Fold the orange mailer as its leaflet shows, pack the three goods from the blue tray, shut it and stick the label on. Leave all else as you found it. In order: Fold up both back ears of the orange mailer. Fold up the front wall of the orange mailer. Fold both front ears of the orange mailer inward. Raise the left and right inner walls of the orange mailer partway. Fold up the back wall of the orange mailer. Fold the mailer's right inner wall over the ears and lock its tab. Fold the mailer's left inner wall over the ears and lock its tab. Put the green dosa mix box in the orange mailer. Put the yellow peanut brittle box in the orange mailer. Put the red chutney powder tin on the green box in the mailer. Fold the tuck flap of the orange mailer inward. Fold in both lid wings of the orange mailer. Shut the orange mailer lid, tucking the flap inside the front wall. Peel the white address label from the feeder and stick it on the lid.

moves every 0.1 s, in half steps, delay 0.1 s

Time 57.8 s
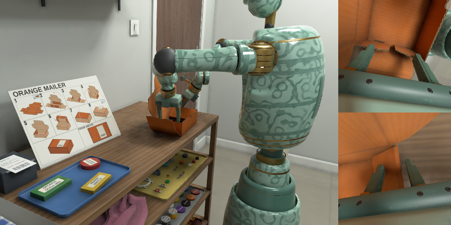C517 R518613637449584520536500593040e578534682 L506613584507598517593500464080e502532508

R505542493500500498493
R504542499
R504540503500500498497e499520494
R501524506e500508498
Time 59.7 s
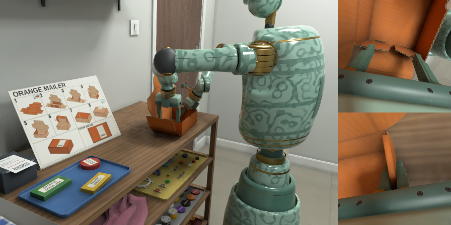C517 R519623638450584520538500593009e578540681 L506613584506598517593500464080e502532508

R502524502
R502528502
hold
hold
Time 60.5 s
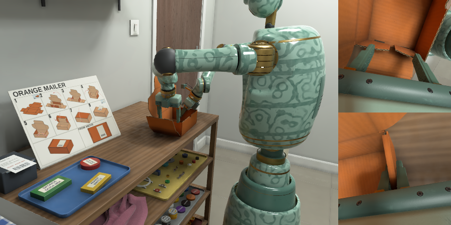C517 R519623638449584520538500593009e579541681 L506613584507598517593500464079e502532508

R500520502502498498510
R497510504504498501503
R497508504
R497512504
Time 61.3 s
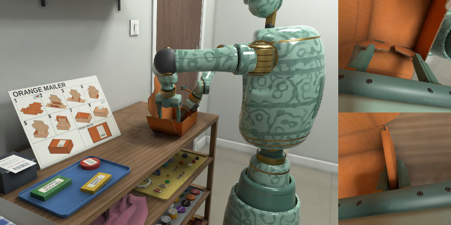C517 R520625637451585520537499593013e578542681 L506613584507598517593500464079e502532508

R499532506
hold
hold
R497524508 L501490496500500502500
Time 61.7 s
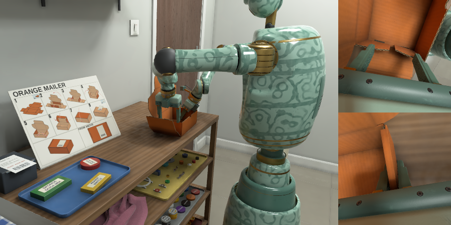C517 R520626637453586520536499593013e578542681 L506613584507598517593500464079e502532508

R497518508 L501464494500492500479
R495512507 L498444486503468496500
R495508507 L497440475505442491477
R495508505 L497442467508428489500
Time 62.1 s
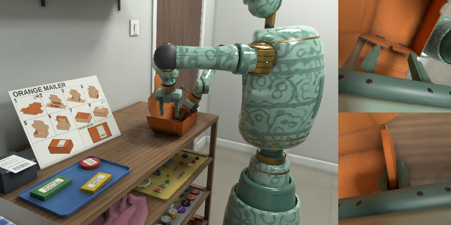C517 R520626637452586520536499593013e578542681 L506605582506598519598499479044e503528505

L493448463508426487489
L482466455506426487500
R497510506 L471486447506426485490
L464496440508426485500
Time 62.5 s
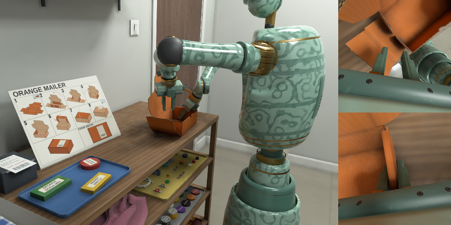C517 R520625638451585520536499593013e578542681 L504596573502596526595490531019e506522492

L462496440508426487490e530496432
L462496440506426487500e531494438
L462498442506428487493
L464508442506434489500
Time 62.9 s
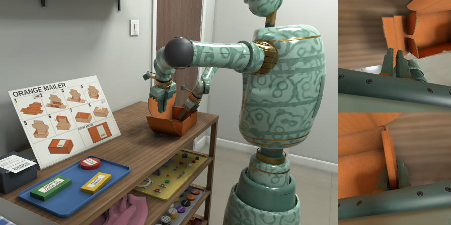C517 R520625638451585521536498593013e578542681 L497595560495595531564479574000e512521478

L467522445508444489500
L475556452509468491500
L479588463511488493500
L490592484512498498500
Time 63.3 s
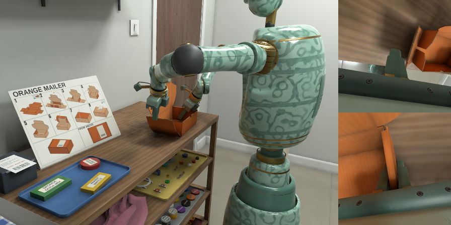C517 R520625638451585521536498593013e578542681 L491603549492593535535470589000e518525468

L499574506514500498500
L510550528523500495500
L516526545527498494500
L518504555522496499500e490510511
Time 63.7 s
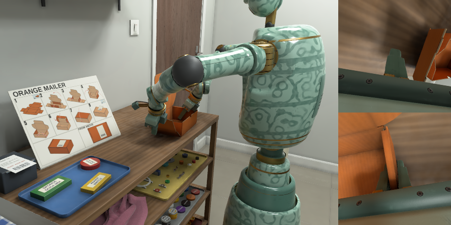C517 R520625638451585521536498593013e578542681 L491616551494588547533458584000e518533467

L518486561513496506500
L518474561506494513500
L516470561500492516500
L512468556493492521500
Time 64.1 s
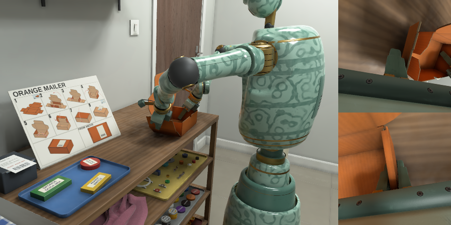C517 R520625638451585521536498593013e578542681 L495613563487584553533453582000e516535471

L508466556484492524500
L510468556482492526500
L514474559482492526510
L518482561480494525507
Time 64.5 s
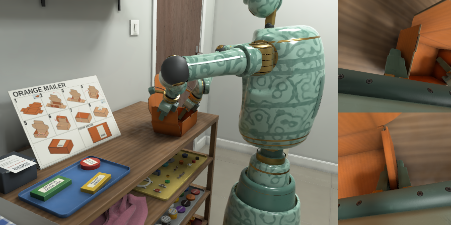C517 R520625638451585521536498593013e578542681 L497607575470585543535468588000e510535482

L518488559480494525525e468492615
L512498544479496523500
L506504531477498519530
L501516518478500513500
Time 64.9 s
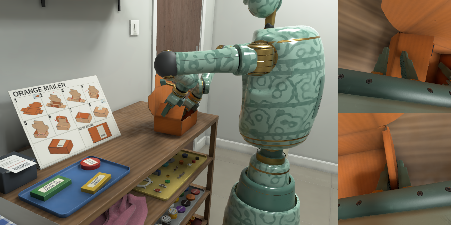C517 R520625638451585520536499593013e578542681 L500605585454584529537488592039e503534503

L499528510482500510500
L497540504489500505500
L498548500494500501496
L500548498
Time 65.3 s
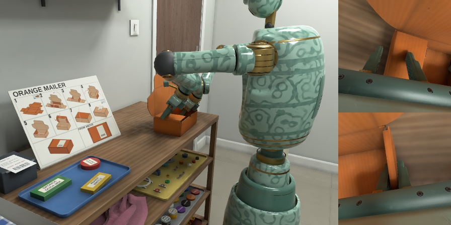C517 R520625638451585521536498593013e578542681 L500610587449583521537500593046e502535515

L504544503500498498495
L507542505
L508542503498500498493
L504542499e505520509
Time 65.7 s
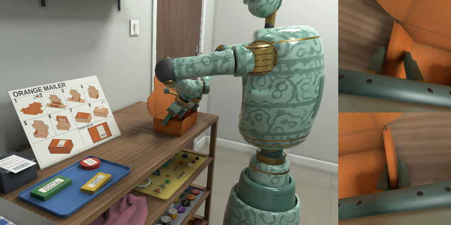C517 R520625638451585521536498593013e578542681 L501618588449583521537499593033e503542517

L501538496498500500496e503516505
L499526494500500500497
L497510493500500500490
L495498493500500500486
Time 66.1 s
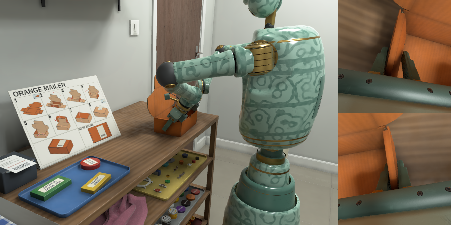C517 R520625638451585521536498593013e578542681 L501624588449584521537500593030e504545518

L495496491498500500483
L495498491
L497496495
L497496495
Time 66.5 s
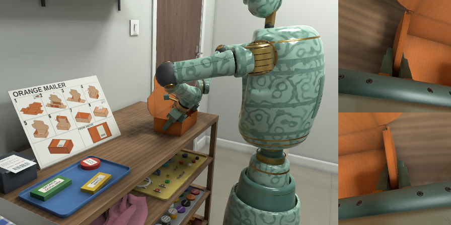C517 R520625638451585521536498593013e578542681 L501624586449584521538500593009e504545516

L497498495500498498496
hold
hold
L496502497
L496508497
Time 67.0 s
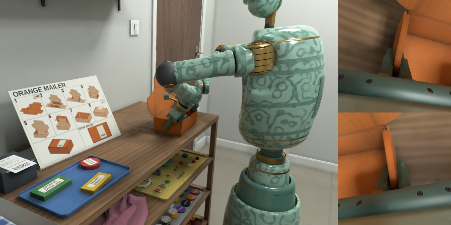C517 R520625638451585521536498593013e578542681 L501624586449584520538501592009e504545516

L496512497
L496514497
L496520497
L496524497
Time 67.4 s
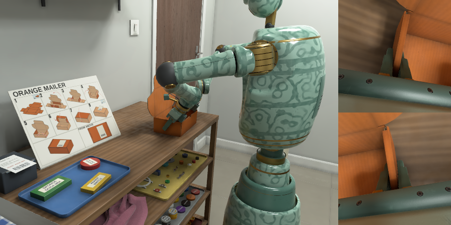C517 R520625638451585521536498593013e578542681 L501624586449584521538500592009e504545516

hold
hold
L496524497500496500509
L497524495498496500510
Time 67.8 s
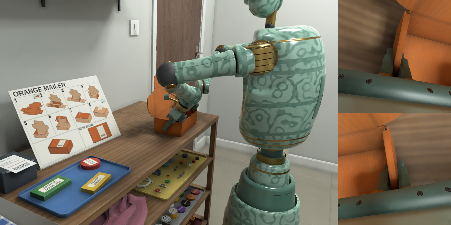C517 R520625638451585521536498593013e578542681 L501624586449584521538500592009e504545516

L494516497498498500504
L494506497498498502500
L494510499
L496516499
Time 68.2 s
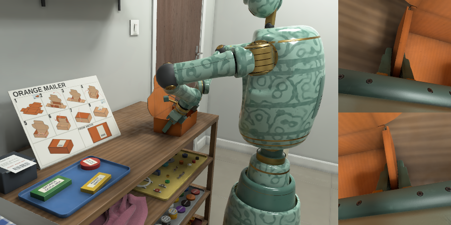C517 R520625638451585521537498593013e578542681 L501626585450584519537501593014e504546517

L496522499
L496526499
L494528499
hold
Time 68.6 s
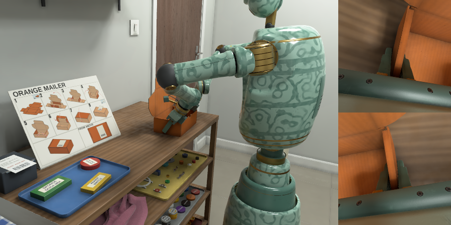C517 R520625638451585521537498593013e578542681 L501627586450585519537501593014e504547517

L492528499
hold
hold
hold
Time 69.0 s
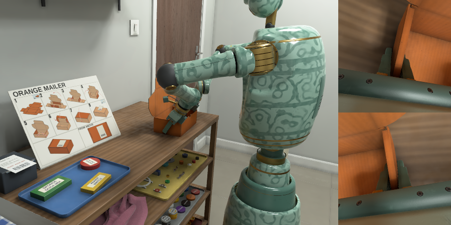C517 R520625638451585521537498593013e578542681 L502627586452586518537501593014e504547517

R500494502499500504523e500494502 L492508499503500508513e502504500
R498478500499500504540 L492488499505500507537e499494496
R498460500499500504526 L492468501e497484492
R500446498499500504512 L498448500505500507513e495472491
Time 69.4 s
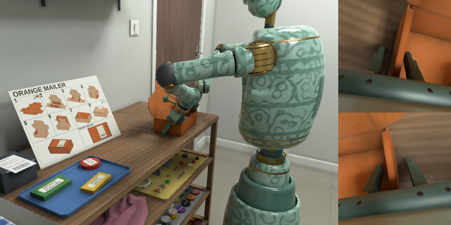C517 R520624638451585520537499593053e578540681 L501626585452586519537501593051e504545516

R513432494 L511430495
R526424490500500500505 L523418491502500502506
R531418484500500500500 L532408486
R530422486 L534410485
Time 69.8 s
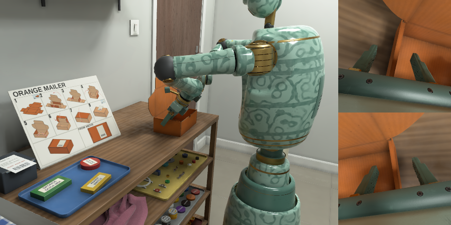C517 R522610637450584520536500593070e580532684 L503613585450584521537499593070e503538514

R521448491 L524442489
L511478495
hold
L500500500498500500500
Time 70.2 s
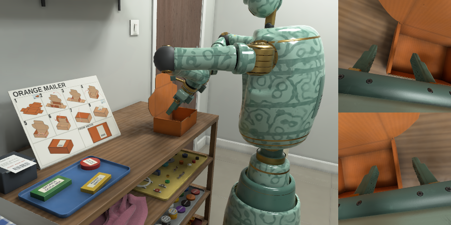C517 R527600635449584520536500593070e582525685 L508601583449584521537499593070e502531512

hold
hold
R531486539494502487490e542474530 L479500451505482495503e503490448
R560474577488502472480 L458500399508462489504
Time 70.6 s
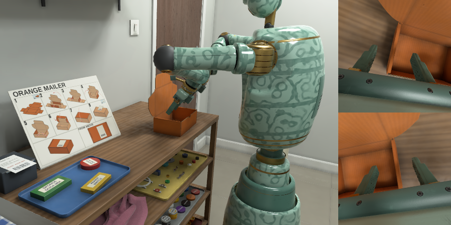C517 R526600635449584520537500593070e582525685 L508601583449584520537500593070e502530513

R575464596485502466500 L450498372508454485500
R579464596485504466490 L450500370508454485500
R577466596485504466500 L447500373508454485500
R572468591484504467500 L450502372508452485505
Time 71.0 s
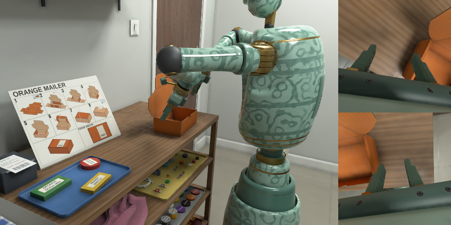C517 R540593653469594513538500592040e603518697 L498600560453587511509492599074e507529488

R546478557491502479500 L451500374508452485500
L452500370508454485500
R504498503501500496500 L456502368508454485500
L466506368508454487504
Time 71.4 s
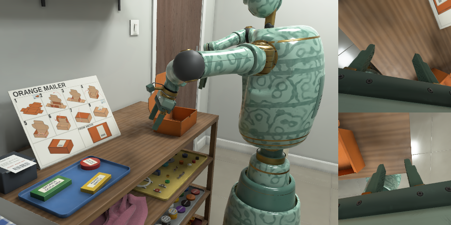C517 R549589666484598507539500592040e617516701 L489600533460592502474486596079e521529464

L474506367508454487500
L481508366508456485500
R500500500 L482508368506456485500
L483510366506456485504
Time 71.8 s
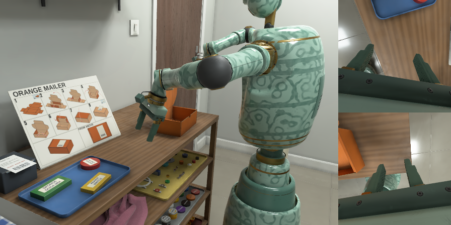C517 R550589666484599507539500592040e617516701 L483602506470595497444485581083e537530449

L482508370508456487500
L482508368508454487500
Re500500498 L482508368508454487500e528508488
L484508370508456485504
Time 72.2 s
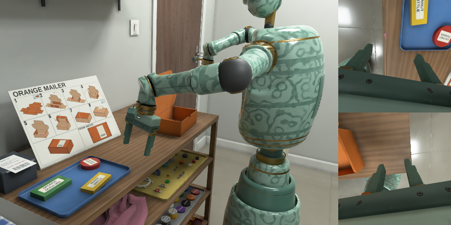C517 R549589666484599507539500592040e617516701 L480604478482598495419488558087e548530443

L482508368508456485500
L482506370506456487500
L484508372506456487500
L483508380506460487500
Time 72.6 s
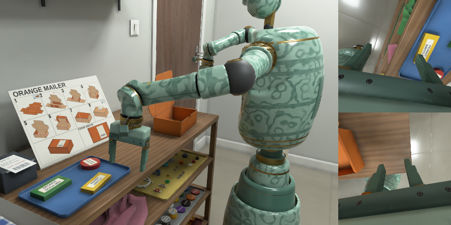C517 R549589666484599507539500592040e617516701 L476605451493600498404494528091e549531443

L486504425503474492500
L494500473500490498503
L500498498
hold
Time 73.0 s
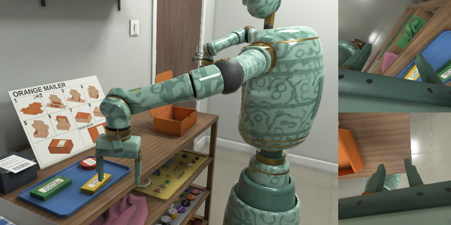C517 R549589666485599507539500592040e617516701 L474606434500600501400500509093e543531446

hold
hold
hold
hold
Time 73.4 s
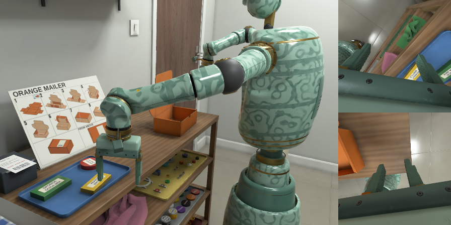C517 R549589666485599507539500592040e617516701 L474606435500600500400499509094e543531446

L502502502
hold
hold
hold
B500502497
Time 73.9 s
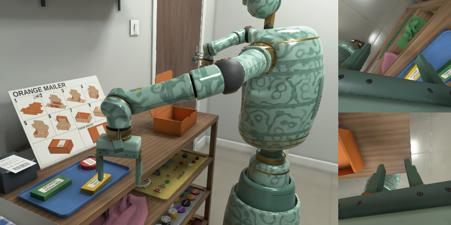C517 R549589666485599507539500592040e617516701 L474607435499600500400499509094e543531446

B499509490
B498519479
B497529469
B497536460
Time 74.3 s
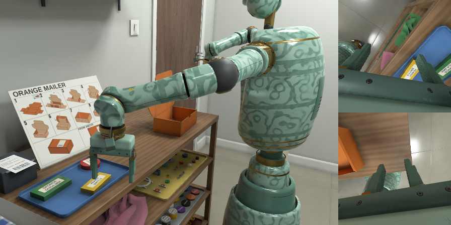C517 R552589664485599507543500590040e620516697 L468606436499600500401499513094e538531445

B497542453
B497546448
B497548447
B497547448
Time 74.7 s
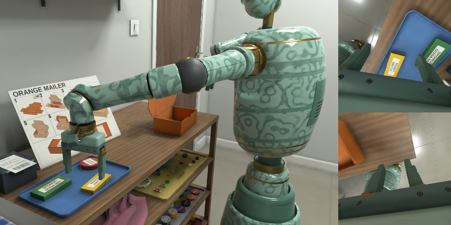C517 R560589656486599509555500583040e631516681 L445607442499600500404499527094e518531441

B497543452
B497537459
B498530466
B498521477
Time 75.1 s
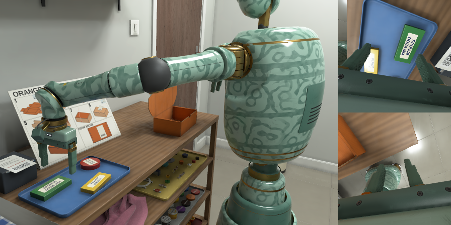C517 R566589647487599511566500575040e641516662 L424607450500600500408500539094e495531440

B499510489
L502496502
L502496502500500500500
hold
